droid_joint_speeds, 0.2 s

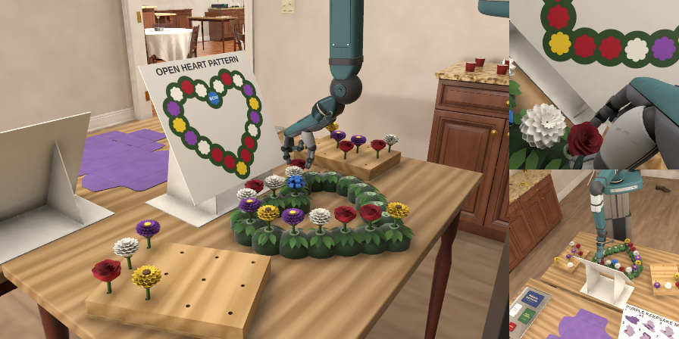R joints 28 83 100 -41 0, 483 -208 89, 0 0 -100, 88 -47 1, 25, tips 15 18 124, 15 73 126, 7 44 66. Torso joints 966. Camera 490 875 506, 9 -92 -38, -100 -9 -1

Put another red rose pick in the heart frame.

[0.01, 0.01, -0.02, 0.03, 0.05, 0.76, -0.006, -0.034, 0.005, -0.004, 0.031, 0.005, 0.000, 0.000, 0.000, 0.000]
